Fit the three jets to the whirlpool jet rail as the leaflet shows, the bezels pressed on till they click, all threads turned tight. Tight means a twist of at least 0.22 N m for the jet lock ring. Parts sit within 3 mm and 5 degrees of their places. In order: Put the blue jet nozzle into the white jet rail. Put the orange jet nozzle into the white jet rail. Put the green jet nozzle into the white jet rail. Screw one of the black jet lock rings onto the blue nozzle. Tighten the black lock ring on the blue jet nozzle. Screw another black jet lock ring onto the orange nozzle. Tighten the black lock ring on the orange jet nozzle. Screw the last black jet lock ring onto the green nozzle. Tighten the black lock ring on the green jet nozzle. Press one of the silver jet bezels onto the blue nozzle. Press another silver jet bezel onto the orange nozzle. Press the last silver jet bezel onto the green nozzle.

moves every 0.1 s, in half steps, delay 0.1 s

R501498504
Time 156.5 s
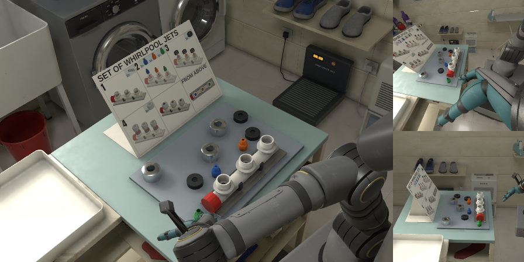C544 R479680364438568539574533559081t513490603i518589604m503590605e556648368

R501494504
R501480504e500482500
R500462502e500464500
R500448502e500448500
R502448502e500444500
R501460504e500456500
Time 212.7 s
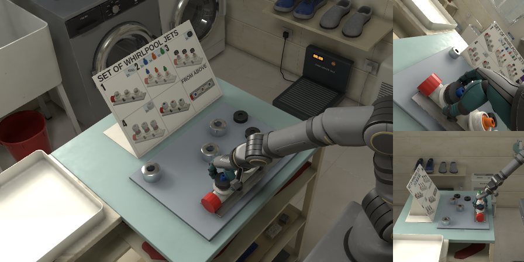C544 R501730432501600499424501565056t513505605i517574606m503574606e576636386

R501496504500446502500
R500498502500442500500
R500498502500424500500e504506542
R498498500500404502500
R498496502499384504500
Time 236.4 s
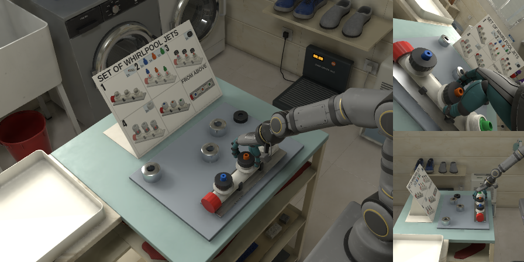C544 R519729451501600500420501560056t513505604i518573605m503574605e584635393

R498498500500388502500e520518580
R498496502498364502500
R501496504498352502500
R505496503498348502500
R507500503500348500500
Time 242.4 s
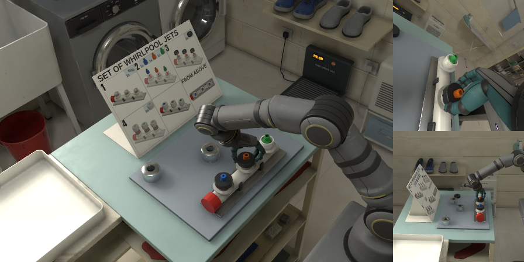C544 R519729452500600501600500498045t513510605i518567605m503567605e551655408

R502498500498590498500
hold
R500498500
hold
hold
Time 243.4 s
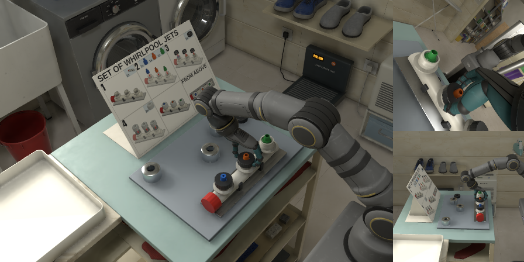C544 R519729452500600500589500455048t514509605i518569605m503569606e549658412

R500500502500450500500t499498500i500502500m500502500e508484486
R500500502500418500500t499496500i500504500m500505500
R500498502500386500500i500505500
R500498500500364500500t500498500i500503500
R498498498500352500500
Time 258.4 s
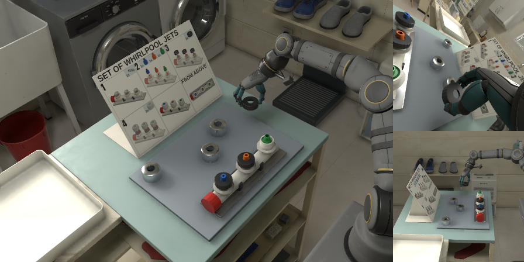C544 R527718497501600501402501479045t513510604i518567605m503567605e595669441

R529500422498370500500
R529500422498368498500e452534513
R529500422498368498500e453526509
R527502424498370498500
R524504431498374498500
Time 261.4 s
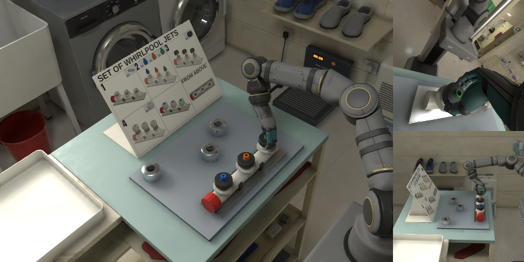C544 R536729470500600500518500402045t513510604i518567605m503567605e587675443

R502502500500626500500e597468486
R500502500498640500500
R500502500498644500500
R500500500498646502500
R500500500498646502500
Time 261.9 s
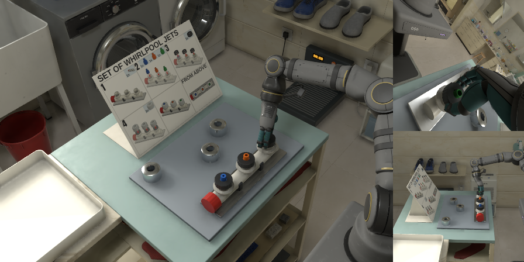C544 R536729469501600501440501420045t512510604i518567605m504567605e606666437

R500502500498646502500
R500502500498646500500
R500502500498646500500
R500502500500646500500
R500502500500642500500
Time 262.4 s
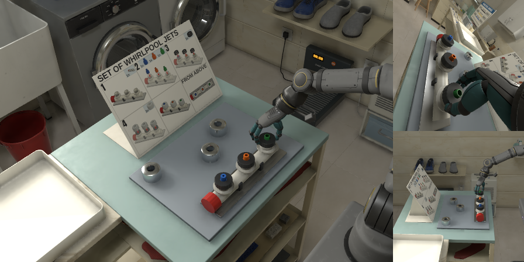C544 R535729469501600500400501506045t512510604i518567605m504567605e610647418

R502502500500620500500
R502502500500596502500
R502502500502574502500
R502502500502564500500t504514499m500493499
R502502500500560500500
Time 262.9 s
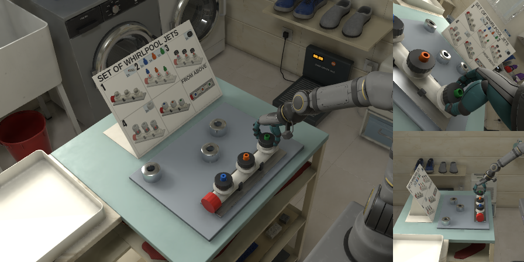C544 R535729469500600500430500571045t512511604i518568605m503568605e592636401

R500500500500560500500
R500500500500562500500
R500500500500562500500
R500500500502562500500
R500500500502570500500
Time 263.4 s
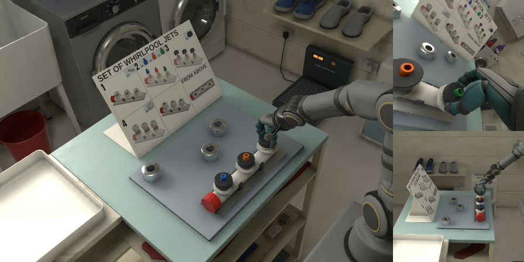C544 R535729469500600499464501593044t513511604i518568605m503568605e584635395

R500500502502594500500
R500500502502618500500
R500500502502636500500
R500500502502644500500t500513498i500489499
R500500500502646500500
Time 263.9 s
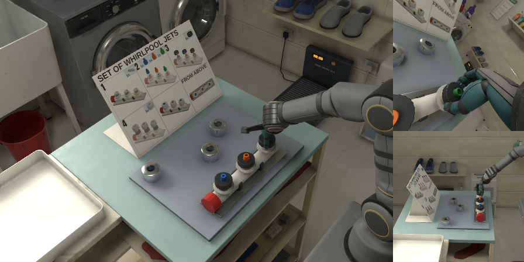C544 R536729470500600499523501597045t514511605i518568605m503567605e579637399

R500500500502646498500
R500500500500646498500
R500500500500646498500t501515498i499492499m500495499
R500500500500646498500
R500500500500644498500
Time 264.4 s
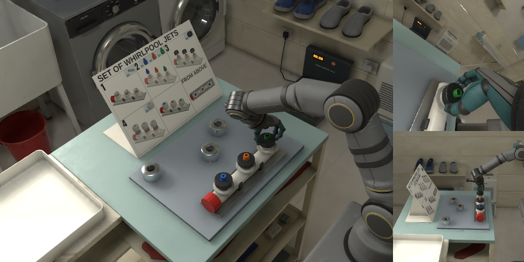C544 R536729470499600500597501524045t512510604i518567605m503567605e563650414

R500500498500644500500
R500500498498638500500
R500500500498620500500
R502502500498602498500e480540522
R502502500498588498500e456536494
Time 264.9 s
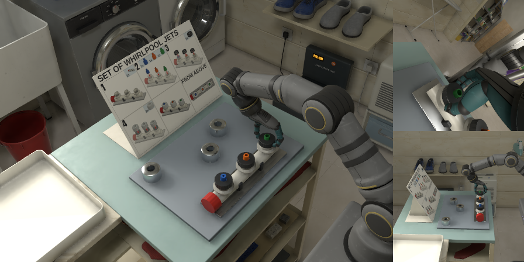C544 R536729470500600500577500437045t513510604i518567605m503567605e559661425

R500500500500564500500e452528482
R498498500
Rt503515498
hold
hold
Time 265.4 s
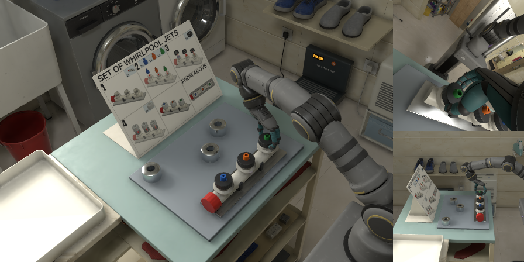C544 R536729470500600500552500414045t513510604i518567605m503567605e553664422

hold
R500500502500498500500t501509499i499495499m500496499
R500500502500494500500t500501500i500499500m500499500
R500500502500490500500t500499500i500501500m500501500
R500498500500484500500t500498500i500501500m500501500
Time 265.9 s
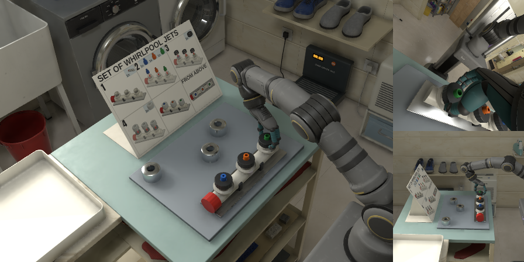C544 R536729470500600500552500415046t513510604i518568605m503567605e553665422

R500500500500470500500t500498500i500502500m500502500
R500500500500450500500t500497500i500502500m500503500
R500500502500416500500t500496500i500504500m500505500
R500498502500386500500t499498500m501504500
R500498502500364500500
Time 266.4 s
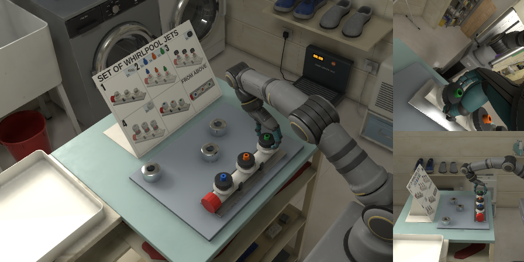C544 R536729470500600500572500430053t514506604i518571605m503571605e551663419

R500498500500352498500
R498498500502348498500
R498498500502346498500
R498498500500348500500
R498498500500348500500
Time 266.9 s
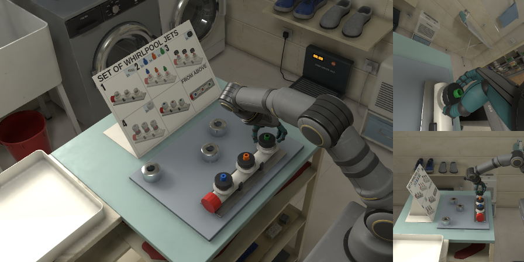C544 R536729470500600500595500530056t513505604i518573605m503574605e557647402

R498500498500348500500
R497500496500348500500
R497500494500348500500
R499500494500352500500
R499500496500378502500
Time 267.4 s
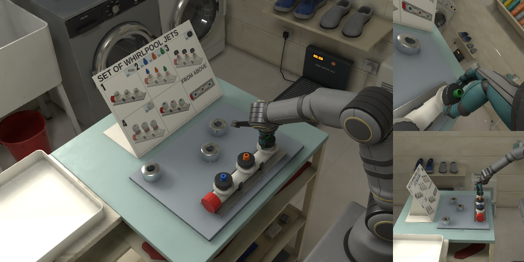C544 R535729470500600499532500595056t513505604i518573605m503574605e572638395

R500500498500408502500
R500498500500432502500
R500498502500442502500
R502498502500444502500
R502498502502446502500e530498519
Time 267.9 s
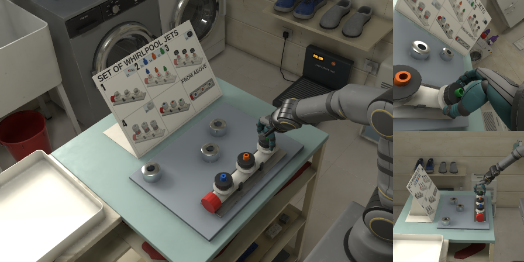C544 R535729469500600499463501593056t513505604i518573605m503574605e582636394

R502498502502444500500
R500498502502444500500
R500498502500440500500
R498498502500442502500
R498498502500434502500
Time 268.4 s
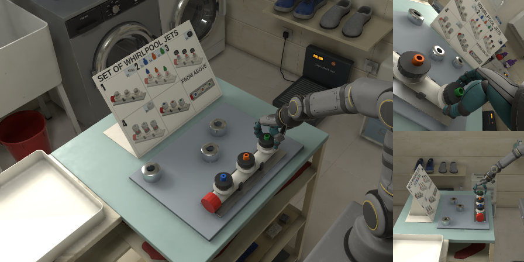C544 R536729469501600500434501575056t513505604i518573605m503574605e587636398

R498498502500410502500
R500498502500382502500
R500498502500362502500
R504500501498352502500
R504500501498350500500
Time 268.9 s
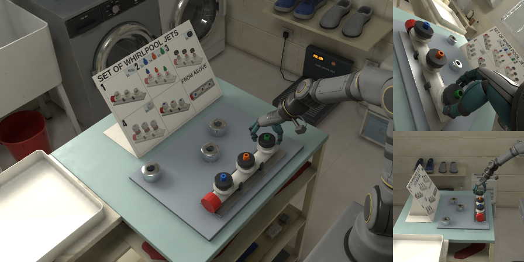C544 R535729469500600500401500511056t513505604i518573605m503574605e594641413

R507502503500348500500
R507502503500348500500
R507504503500348498500
R505504503500350498500
R505504503499360496500
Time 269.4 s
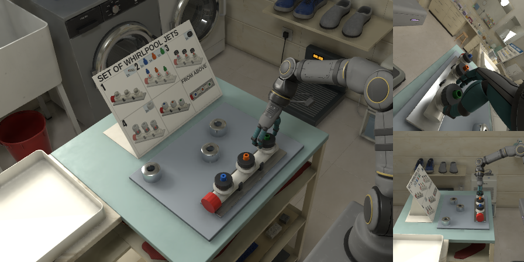C544 R536729469499600500433499426056t513505604i518573605m503574605e592654430

R502502502499400496500
R502502502501444496500
hold
hold
R500500500
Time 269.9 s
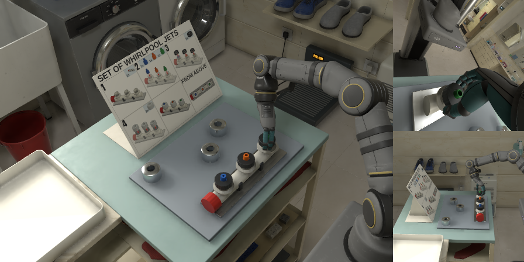C544 R536729470500600500490500400056t513505604i518573605m503574605e583663437

Rt500502500i500499500m500499500
R500500500500502500500t500507500i500494500m500495500
R500500500500504500500
R500500500500506500500t500506500i500495500m500495500
R500500500500508500500t500500501i500495500m500495500
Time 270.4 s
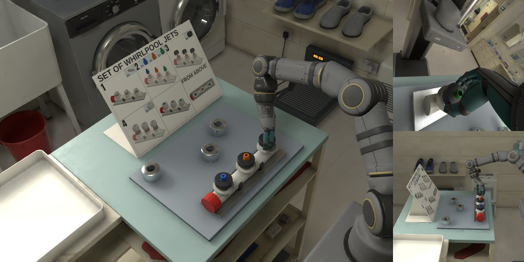C544 R536729470500600500490500401048t513509604i518569605m504569605e583663437

R500500500500512500500i499500500m500499500
R500500500500514500500t500507500i499497500m500499500
R500498500500526500500t501513498i499494499m500498499
R500498500500540500500t501516498i500491499m500496499
R498498498500570500500
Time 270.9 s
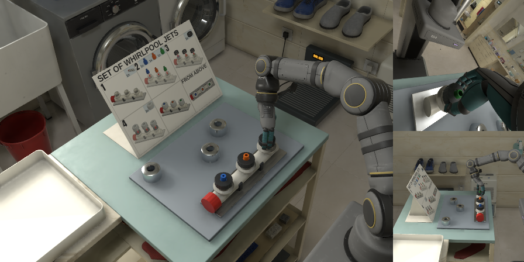C544 R536729470500600500482500402046t512510605i518568605m504568605e584662436

R498498498500602500500t501515498i500491499m500494499
R498498498500628500500
R498498498500644502500
R498498498500650502500
R498498498500650500500
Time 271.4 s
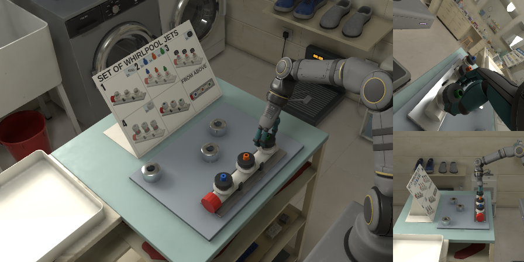C544 R536729469500600500424500434045t513510605i518567605m504568605e593652428

R498500500500650500500
R498500500500650500500
R498500502500638500500
R500498502500620500500
R500500502500602500500
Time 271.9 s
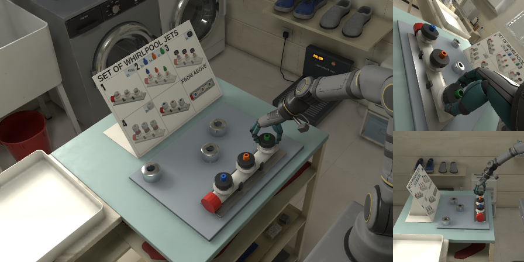C544 R535729469500600499408501539045t511510604i518566605m503568605e591637404

R500500502502590500500
R500500502502576500500
R498498500502564500500
R498498500500556500500
R498498500500552500500e469500477
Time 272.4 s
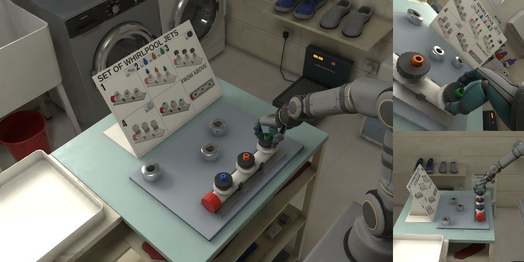C544 R535729469500600499441501581044t513512604i518568605m504569605e586635397

R498500502502552500500
R498500502502566498500t503513498i499489499
R501498504501588496500e448508485
R501498506501608496500
R501498506503626495500
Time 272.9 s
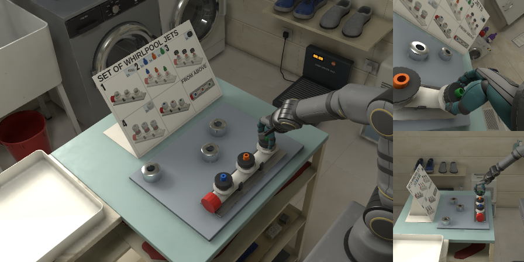C544 R535730469498600498486502599044t513512604i518568605m503569605e577636393

R501498506503638495500
R501498504501646496500
R501498504501648496500
R500498502500650498500t500515498i499491499m500496499
R502498502500650498500
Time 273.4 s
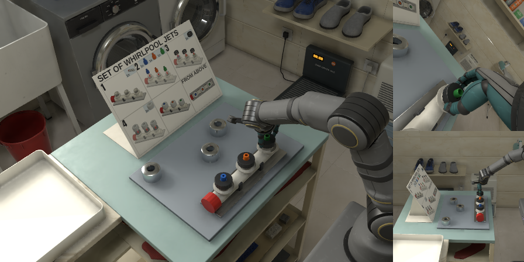C544 R535729470499600500573500568044t514510604i518567605m503567605e558645397

R502498500500650498500
R502498500498648498500
R502498500498648500500
R502498500498648500500
R502498498498648500500
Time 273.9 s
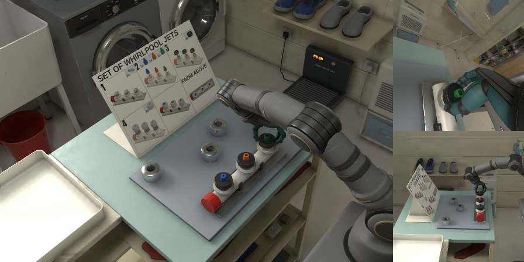C544 R536729470500600501596500472045t513510604i518567605m503568605e547661411

R502498498498638500500
R502498500498598500500t499515498
R500498500498556500500
hold
R500498500500506500500
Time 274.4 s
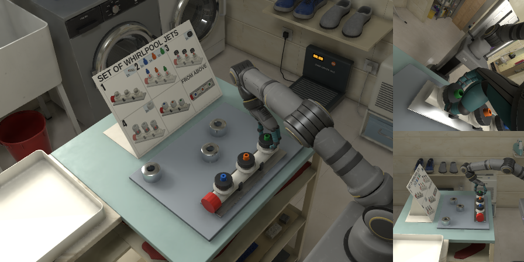C544 R536730470500600500554500416045t512511604i518567605m503568605e549667420

hold
Rt500514499i500491499
R500498500500498500500t500507500i500496500m500498500
R500498500500494500500t501500500i500501500m500501500
R500498500500490500500t500499500
R500498500500486500500t500499500i500502500m500502500
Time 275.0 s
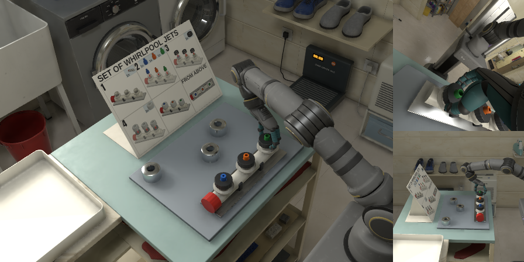C544 R536729470500600500552500414046t513510605i518568606m503569605e549667421

R500498500500474500500t499498500i500502500m500502500
R500500500500460500500t499497500i500503500m500503500
R498500500500430502500t500495500i500504500m500503500
R498500502500398500500t500497500
R498500502500372500500t500499500
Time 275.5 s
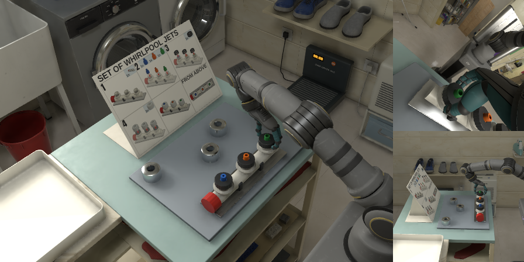C544 R536729470500600500568500427054t512506605i518572606m503572605e548666418

R498498500502356500500m500501500
R498498500502350500500
R498498500502348500500
R498498500500346498500
R498500498500346498500
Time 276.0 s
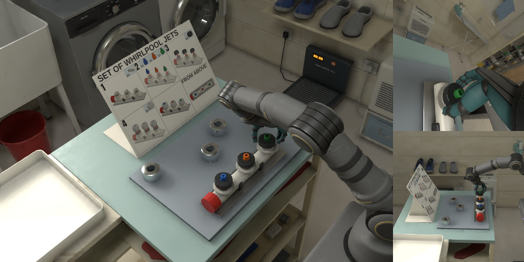C544 R536729470499600500599501512056t512505605i518573606m503574605e549653403

R497500496500346498500
R497500496500348500500
R497500496500348500500
R497502494500348502500
R499502494500366502500
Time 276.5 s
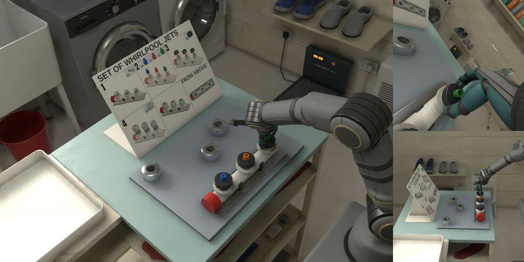C544 R535729470501600499530500595056t512505605i518573606m503574605e571638392

R499500496500396502500
R500498498500424502500
R500498500500440502500
R502500502500444502500
R502498502502446500500e534498520
